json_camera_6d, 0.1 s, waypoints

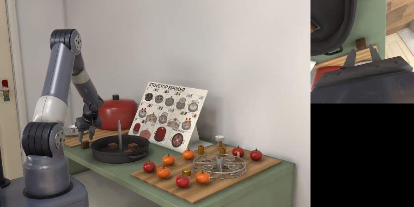R -323 161 1760, -25 77 59, -83 14 -54, 42. Base. Camera 562, -3 -98 -20
{"arm": {"position": [-0.323, 0.161, 1.760], "rotation": [0.497, 0.628, -0.599, -0.830, 0.141, -0.540], "gripper": 0.042}, "base": [0.000, 0.000, 0.000]}

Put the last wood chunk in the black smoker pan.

{"arm": {"position": [-0.323, 0.173, 1.763], "rotation": [0.509, 0.620, -0.597, -0.822, 0.142, -0.552], "gripper": 0.042}, "base": [0.000, 0.000, 0.000]}
